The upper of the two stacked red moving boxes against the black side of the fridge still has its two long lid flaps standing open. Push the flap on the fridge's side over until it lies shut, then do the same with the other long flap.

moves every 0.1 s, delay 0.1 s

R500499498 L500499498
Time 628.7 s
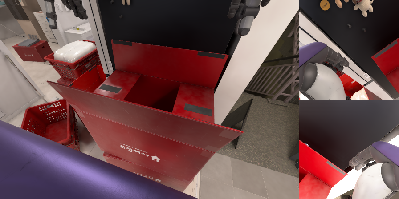C545 R569526365500600500532500595168t526481716i537682718m507683719r478684713l451681680e658484268 L399540431499600500468500405168t526519716i537317718m507317719r478316713l451319680e319542332

R494503504501500500500
R486509514
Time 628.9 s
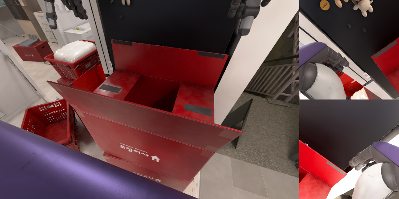C545 R569526366500600500532500595168t526481716i537682718m507683719r478684713l451681680e658484268 L399540431499600500468500405168t526519716i537317718m507317719r478316713l451319680e319542332

R478517523502500499500
R473523530503500498500
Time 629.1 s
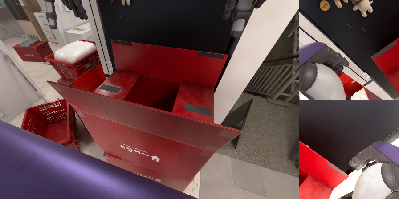C545 R564530372501600502532498595168t526481716i537682718m507683719r478684713l451681680e653485273 L399540431499600500468500405168t526519716i537317718m507317719r478316713l451319680e319542332

R471528531504500498500 L499500499
R472530530505500499500
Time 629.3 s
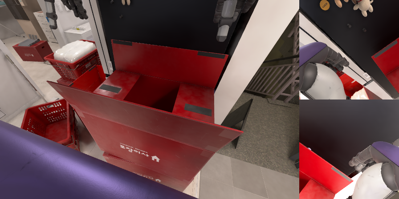C545 R558536379503600503532496595168t526481716i537682718m507683719r478684713l451681680e648487279 L399541431499600500468500405168t526519716i537317718m507317719r478316713l451319680e319542332

R473532529506500500500
R474533528506500500500
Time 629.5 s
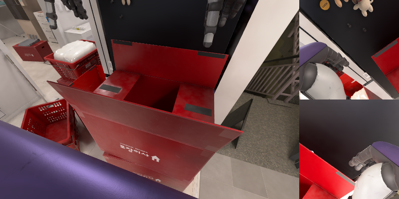C545 R554542384503600505532494594168t526481716i537682718m507683719r478684713l451681680e645488282 L399541431499600500468500405168t526519716i537317718m507317719r478316713l451319680e319542332

R475535528506500500500
R475536527506500500500
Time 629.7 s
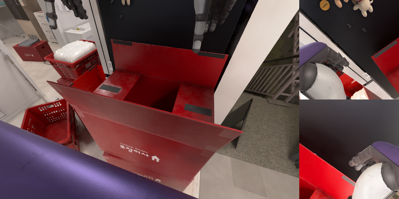C545 R548549391504600508532491594168t526481716i537682718m507683719r478684713l451681680e640490288 L399540431499600500468500405168t526519716i537317718m507317719r478316713l451319680e319542332

R476537526506500500500
R477537525506500500500
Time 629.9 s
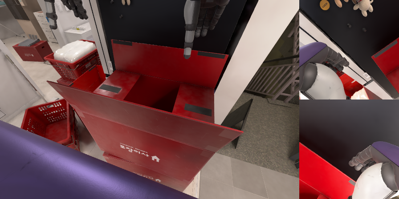C545 R543557397505599510532489594168t526481716i537682718m507683719r478684713l451681680e635494292 L399541431499600500468500405168t526519716i537317718m507317719r478316713l451319680e319542332

R480534521505500500500
R484527516505500500500
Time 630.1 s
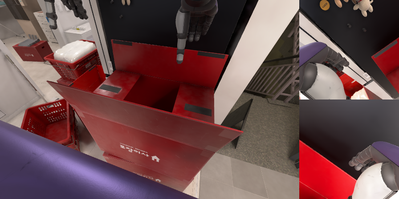C545 R538565403506599513532486594168t526481716i537682718m507683719r478684713l451681680e630497297 L399540431499600500468500405168t526519716i537317718m507317719r478316713l451319680e319542332

R491516509
R497505502
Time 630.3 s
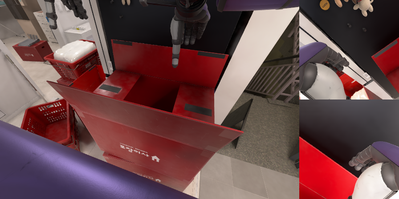C545 R535571406507599515532484593168t526481716i537682718m507683719r478684713l451681680e626500300 L399541431499600500468500405168t526519716i537317718m507317719r478316713l451319680e319542331

hold
hold
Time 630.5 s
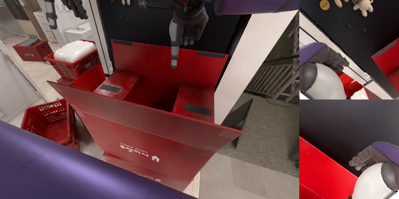C545 R535571407506599516532483593168t526481716i537682718m507683719r478684713l451681680e626501301 L399540431499600500468500405168t526519716i537317718m507317719r478316713l451319680e319542332

hold
hold
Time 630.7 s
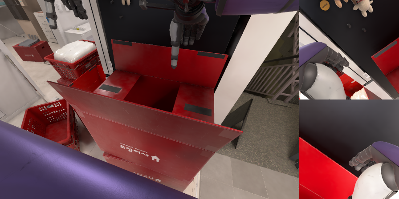C545 R535571407506598517532482593168t526481716i537682718m507683719r478684713l451681680e626501301 L399540431499600500468500405168t526519716i537317718m507317719r478316713l451319680e319542332

R499499498
R499498497
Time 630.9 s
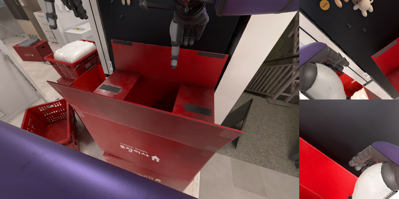C545 R535572407506598517532482593168t526481716i537682718m507683719r478684713l451681680e627502301 L399541431499600500468500405168t526519716i537317718m507317719r478316713l451319680e319542332

hold
hold
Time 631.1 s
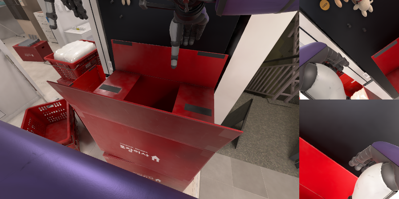C545 R535571407506598517532482593168t526481716i537682718m507683719r478684713l451681680e626501301 L399540431499600500468500405168t526519716i537317718m507317719r478316713l451319680e319542332

hold
R499513498498499501500
R498526496496499501500
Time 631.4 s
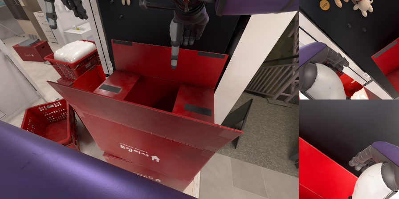C545 R535571407506598517532482593168t526481716i537682718m507683719r478684713l451681680e626501301 L399541431499600500468500405168t526519716i537317718m507317719r478316713l451319680e319542332

R497531491495500501500
R494523483495500502500
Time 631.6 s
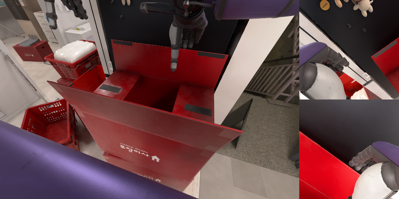C545 R534579406505599513532487594168t526481716i537683718m507683719r478684713l451681680e627506303 L399540431499600500468500405168t526519716i537317718m507317719r478316713l451319680e319542332

R488511468495500502500
R485501457494500502500
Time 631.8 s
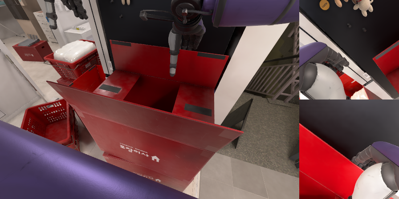C545 R533583402503599510532490594168t526481716i537684718m507683719r478684713l451681680e628507302 L399541431499600500468499405168t526519716i537317718m507317719r478316713l451319680e319542331

R483498452493500502500
R482502452492500502500i500498501
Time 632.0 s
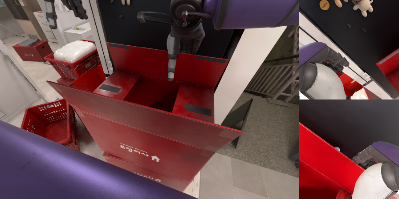C545 R530584394501600507532493594168t526481716i537683718m507683719r478684713l451681680e628506302 L399540431499600500468499405168t526519716i537317718m507317719r478316713l451319680e319542332

R482512453491499502500
R483520455490499502500
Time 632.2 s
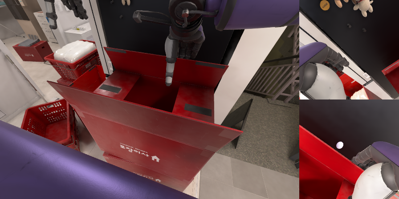C545 R527584383499600503533498594168t526481716i537683718m507683719r478684713l451681680e629505302 L399540431500600500468500405168t526519716i537317718m507317719r478316713l451319680e319542332

R485528459489499502500
R486534464489499502500i500502499e498522510
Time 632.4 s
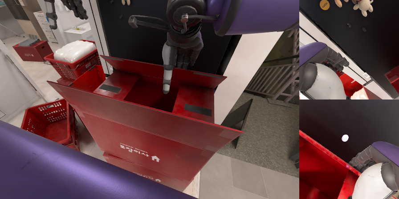C545 R523589373498600498533503594168t526482716i537680719m507683719r478684713l451681680e629507302 L399541431499600500468499405168t526519716i537317718m507317719r478316713l451319680e319542332

R489540471490499502500i500503499
R491542478491499502500i500504499
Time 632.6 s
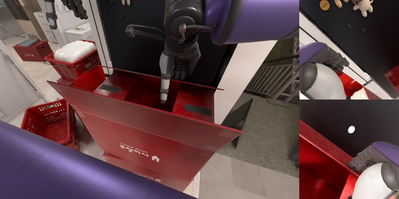C545 R520596365496600491532510594168t526481716i537679719m507683719r478684713l451681680e628509304 L399540431499600500468500405168t526519716i537317718m507317719r478316713l451319680e319542332

R495536486492500502500i500506498
R498528492495500502500i500502499
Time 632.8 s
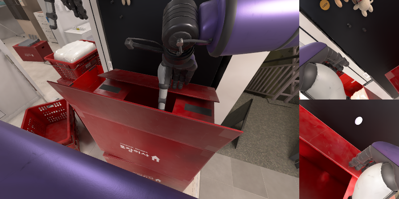C545 R518605360495599485531516594168t526481716i537681719m507683719r478684713l451681680e628515306 L399541431499600500468500405168t526519716i537317718m507317719r478316713l451319680e319542332

R499518496497500501500
R499514497
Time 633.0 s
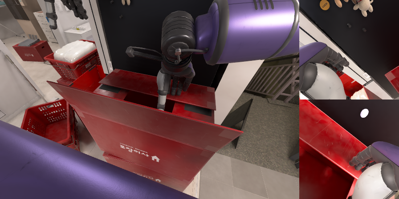C545 R518612358494598481531520593168t526481716i537683718m507684719r478684713l451681680e628519307 L399541431499600500468500405168t526519716i537317718m507317719r478316713l451319680e319542331

R499516497
R499518498
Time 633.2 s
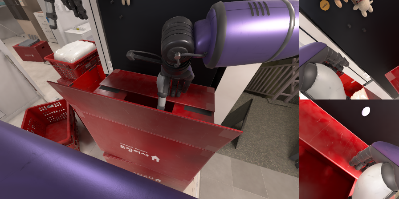C545 R518614358494598482531519593168t526481716i537683718m507683718r478684713l451681680e628520308 L399540431499600500468500405168t526519716i537317718m507317719r478316713l451319680e319542332

R499514497
R499512496m500502502
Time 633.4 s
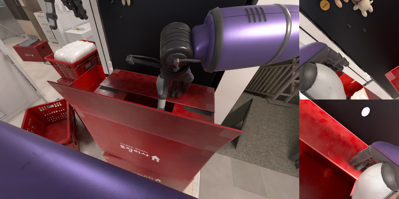C545 R518616359495599485532516593168t526481716i537683718m507681718r478684713l451681680e627520308 L399541431499600500468500405168t526519716i537317718m507317719r478316713l451319680e319542332

Rm500503502
Rm500504503
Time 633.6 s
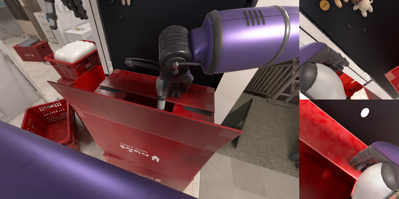C545 R518616359496599487532514594168t526481716i537683718m507681718r478684713l451681680e627520308 L399541431499600500468500405168t526519716i537317718m507317719r478316713l451319680e319542332

R500508497
R500497497m500505502
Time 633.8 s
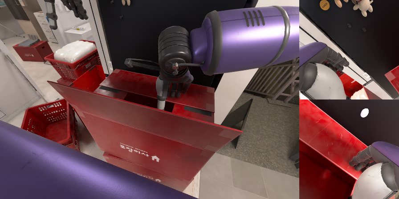C545 R518616359496599487532514594168t526481716i537683718m507680718r478684713l451681680e626520309 L399541431499600500468500405168t526519716i537317718m507317719r478316713l451319680e319542332

R500482498m500505501
R500463499494500503500m500504500
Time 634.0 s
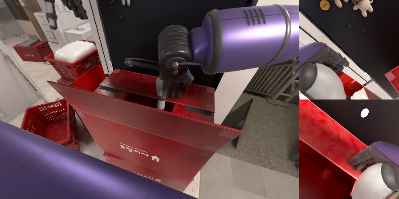C545 R518615358496599486532515594168t526481716i537683718m507683720r478684713l451681680e627519308 L399541431499600500468500405168t526519716i537317718m507317719r478316713l451319680e319542332

R499448497m500500499
R498444495499500501500m500498499
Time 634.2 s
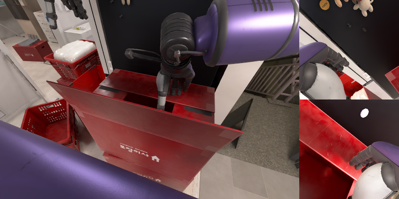C545 R518605357494598482532519593168t526481716i537683718m507686720r478684713l451681680e628514305 L399541431499600500468499405168t526519716i537317718m507317719r478316713l451319680e319542331

R497446494
R497447492500500499500
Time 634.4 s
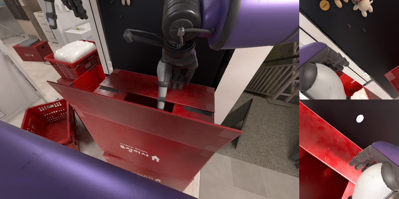C545 R517596357493598482532520593168t526481716i537683718m507685720r478684713l451681680e628511305 L399540431499600500468500405168t526519716i537317718m507317719r478316713l451319680e319542332

R495449488
R492453479501499499500
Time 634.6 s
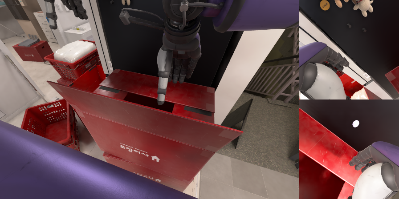C545 R517585355493598482532519593168t526481716i537683718m507684719r478684713l451681680e627505302 L399541431499600500468500405168t526519716i537317718m507317719r478316713l451319680e319542331

R490461471
R486477463
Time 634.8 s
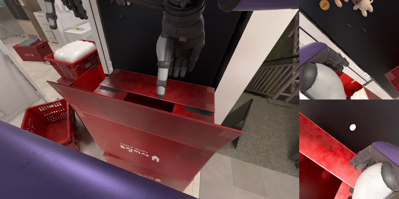C545 R516575351494598483532518593168t526481716i537683718m507684719r478684713l451681680e626499300 L399541431499600500468499405168t526519716i537317718m507317719r478316713l451319680e319542332

R485493458e494492498
R486505462
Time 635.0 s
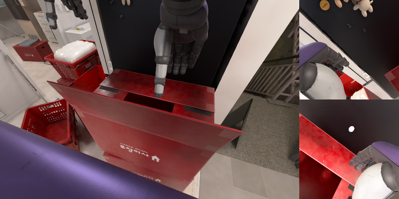C545 R513569344494598484532517593168t526481716i537683718m507684719r478684713l451681680e625495298 L399540431499600500468499405168t526519716i537317718m507317719r478316713l451319680e319542332

R489507470
R493505483
